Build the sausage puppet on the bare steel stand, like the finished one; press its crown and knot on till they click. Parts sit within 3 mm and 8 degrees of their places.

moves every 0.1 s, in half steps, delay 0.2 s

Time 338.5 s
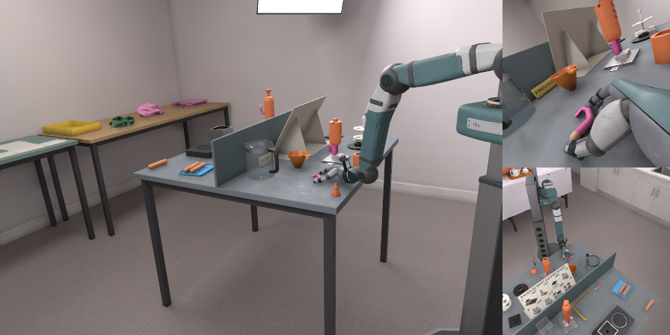C518 R561631605412538527530500596042t516508624i516588625m506543573e613529543

Rt500528496i501473497m500500497
Rm500500497
Rm500500497
hold
Rt501528496m500500497
R500490500
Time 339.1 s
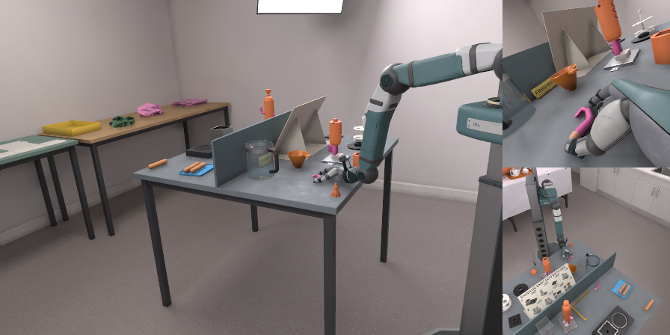C518 R561631605412538527530500596041t516509625i515587626m506543567e613529543

R500472500m500500497
R499450502501500498500
R497438500505498497500
R494424500516494490500m500501499
R490412499527490484500
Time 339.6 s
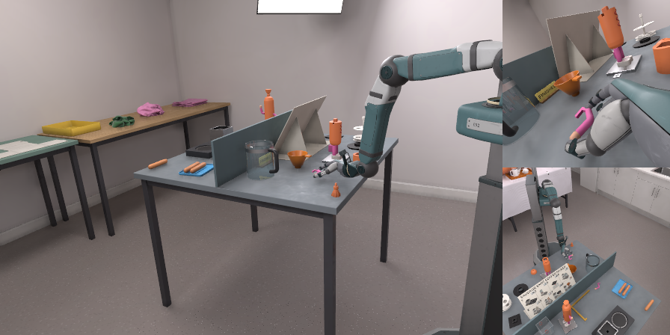C518 R561623605412539527529499596041t515509625i515587626m506543564e613523543

R487404499534490479500
R486400498537490479500
R486400498538490478500
R484402497538492478500
R484404497538492478500
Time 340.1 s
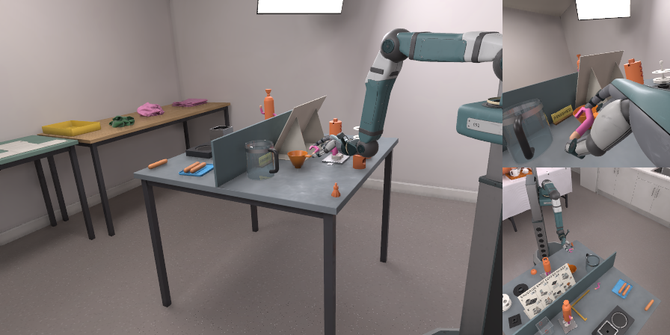C518 R559598605417545532518467593041t515509625i515586626m506544563e613504542

R484406497538494478500
R487418497531496482500
R491440498522498487500
R494464500515498492500
R497486500
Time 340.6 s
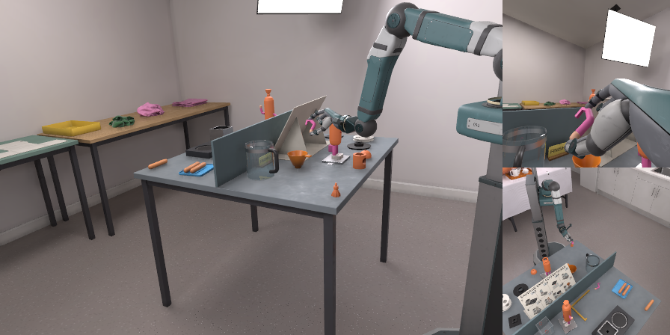C518 R556574605425549544504437577041t515509625i515586626m506544563e614486538

hold
hold
B502500500
B509500498
B519500494
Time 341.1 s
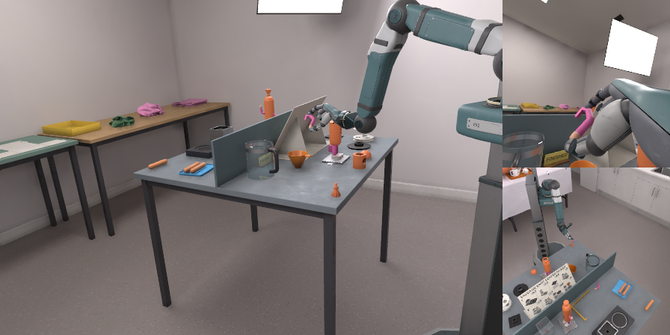C518 R555571605426548546502433574041t515509625i515586626m506544563e614484536

B529500491
B537500489
R498500499500500500500 B545499486
B553499483
B558499484
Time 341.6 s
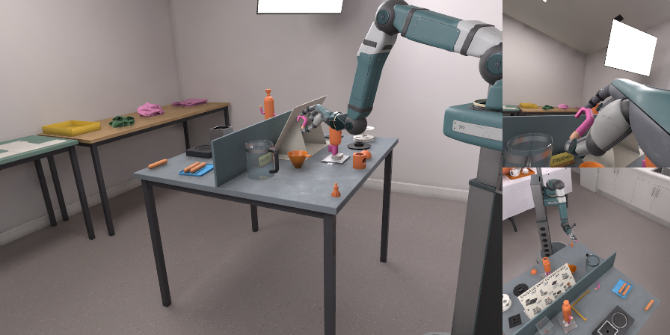C518 R546571603427548548504433574041t515509625i515586626m506544563e605484533

B562499483
B565499481
B567499480
R499500502 B567499480
B566499480
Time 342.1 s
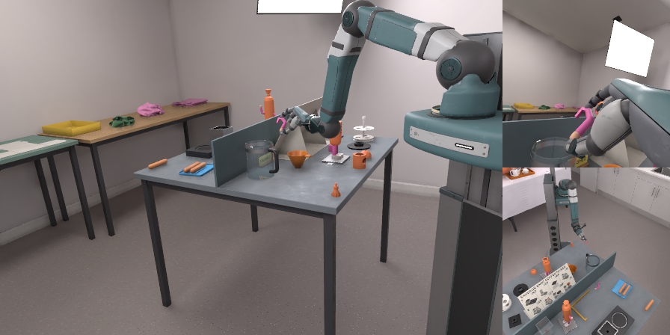C518 R524571599430548553510433574041t515509625i515586626m506544563e578484526

R502500501 B563499481
B558499482
R501500498 B552499484
B545499486
B538499489
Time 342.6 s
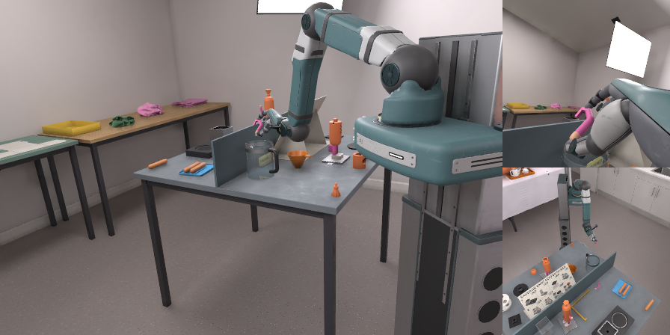C518 R501571597435548558515433573041t515509625i515586626m506544563e549484519

B530499492
B520500496
B509500499
B504500497
B506500491
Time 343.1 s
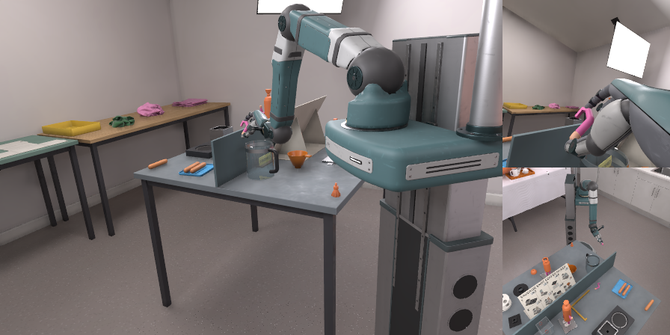C518 R489571596436549560517433572041t515509625i515586626m506544563e533484517

B513500484
B520499476
R499500502 B527499469
B533499463
B539498457
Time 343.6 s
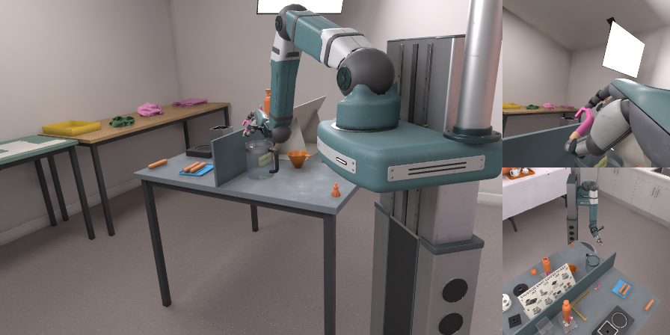C518 R492571600440548564522433571041t515509625i515586626m506544563e531484518

B545498450
B550497445
R500502500 B554497439
B558496434
B562496430
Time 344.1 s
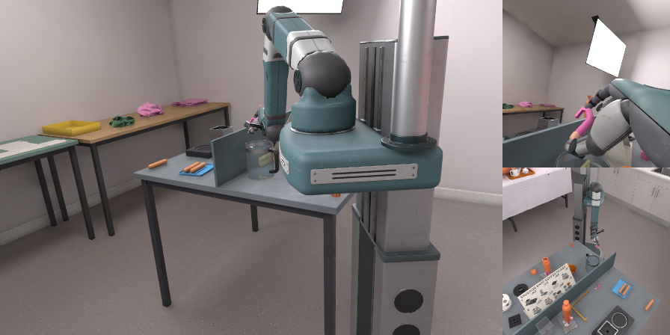C518 R498571611453548574535433566041t515509625i515586626m506544563e522484523

B565495427
R502500501 B567495424
B569495422
R502500501500500500500 B571495421
B571494419
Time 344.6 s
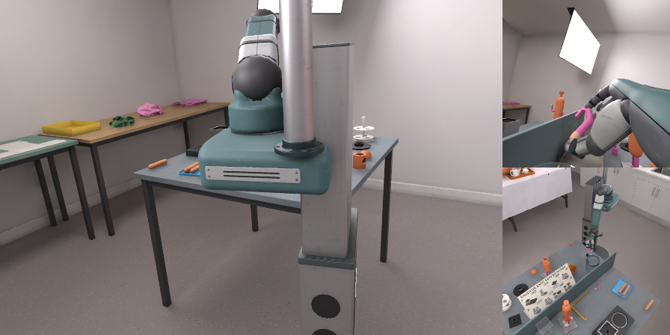C518 R512571625476548584552433553041t515509625i515586626m506544563e510484533

B571494419
B570494421
B569494423
B567495425
B565495429
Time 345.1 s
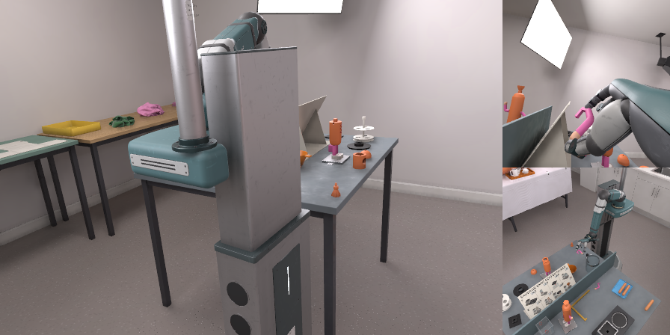C518 R532571635504548587566433534041t515509625i515586626m506544563e501484549

B562495431
B558495434
B554496441
B549497448
R500500500 B544497454
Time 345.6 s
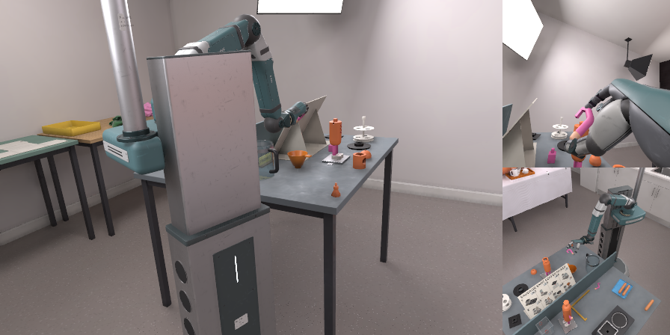C518 R550571638528548583573433515041t515509625i515586626m506544563e497484564

R500500500 B538498459
B533498467
R500500500 B527499474
B520499482
B513499489
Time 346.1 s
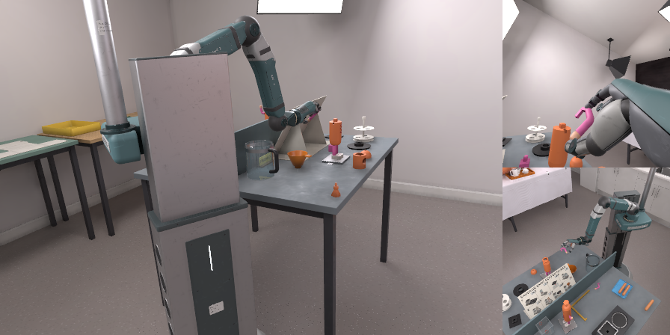C518 R563571638542548577574433502041t515509625i515586626m506544563e497484575

R498498499 B507499494
hold
hold
hold
hold
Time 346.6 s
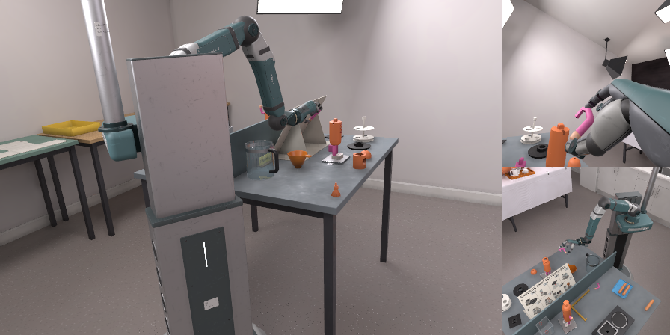C518 R563571640544548576574433500041t515509625i515586626m506544563e496484579

hold
hold
hold
hold
hold
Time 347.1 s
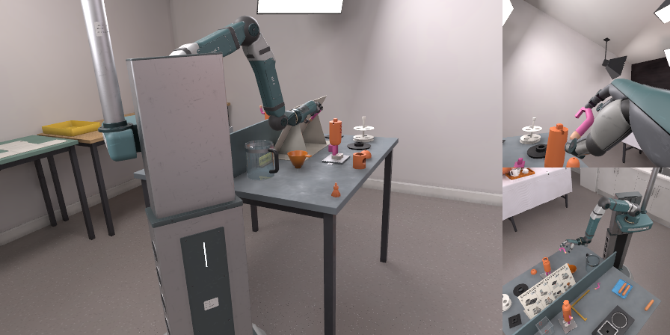C518 R564571639544548576574433499041t515509625i515586626m506544563e496484579

R512504511494500489500 B500500500
R526510525487500475500
R538518539479500463500
R549522548476502455500
R553524552474504451500
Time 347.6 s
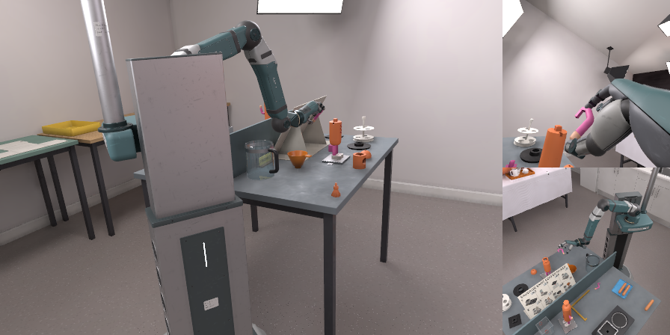C518 R568572643550548572565424504041t515509625i515586626m506544563e497487580

R555524553472508449500
R553530552472510449500
R549536548477510453500
R530538529485508471500
R509536511492504488500
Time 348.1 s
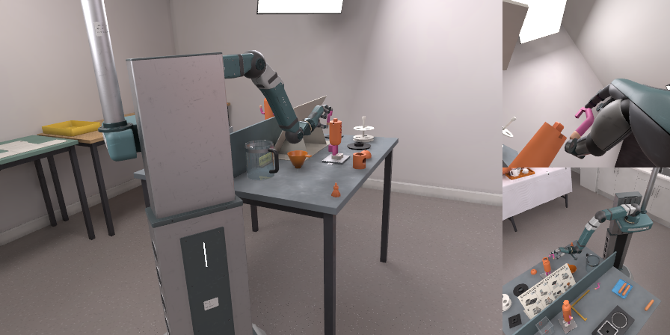C518 R584579656574535557526406524041t515509625i515586626m506544563e500512584

R502522501t501523493i502479493m500501500
R500508500t501516495i502485495
Rt498490504i498506503m500499511
Rt498488506
Rt499492505i498506504
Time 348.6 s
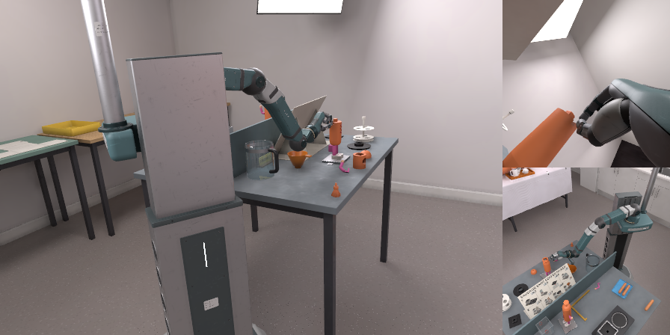C518 R586585659579531554518406528000t517543619i518554621m506545563e499527585

Rt500501501
Rt500506500i500497500
Rt500507500i501494500m500500501
hold
Rt500505500i501495500
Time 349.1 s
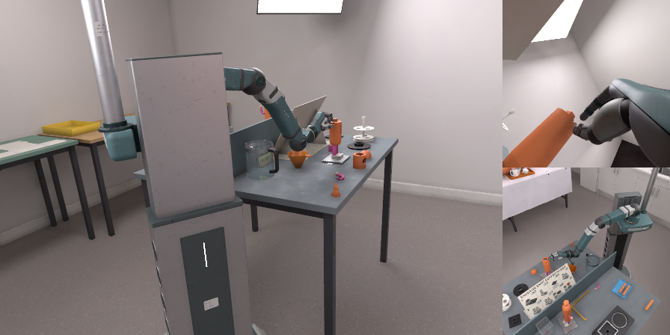C518 R586585659579531554518406528001t515536624i516561625m506543574e499527585

Rt500505500i501494500
hold
Rt500507498i500493498m500500499
Rt501517493i502483493m500500497
Rt501513495i502488495
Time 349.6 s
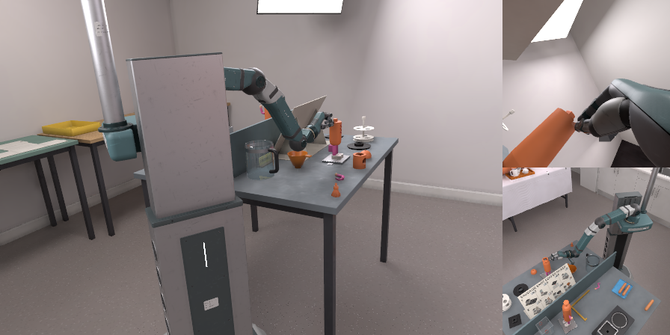C518 R586585659579531554518406528000t515542625i517554626m506543574e499527585

Rt501505498i501495498m500500497
Rt501503499i501497499m500500497
Rt500499499i500500499m500500499
Rt500490500i499509500m500500502
Rt500482500i499515500m500500504
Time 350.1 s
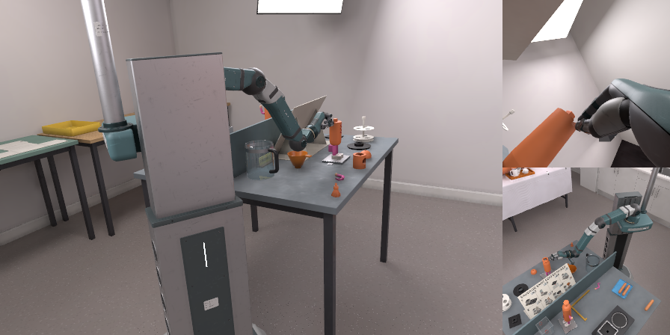C518 R586585659579531554518406528000t515543624i517554626m506543570e499527585

Rt500483500i499515500m500500502
Ri499510500m500500502
hold
hold
hold
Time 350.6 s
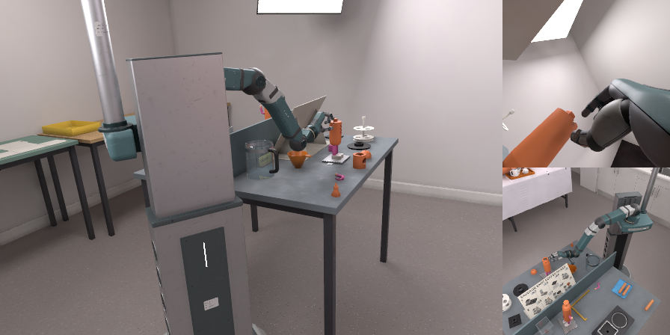C518 R586585659579531554518406528017t515524624i515570625m506543574e499527585

hold
R491490486
R481478470499502502500t500501500
R472470465493502508500
R467466468486500517500
R465464480475500531500
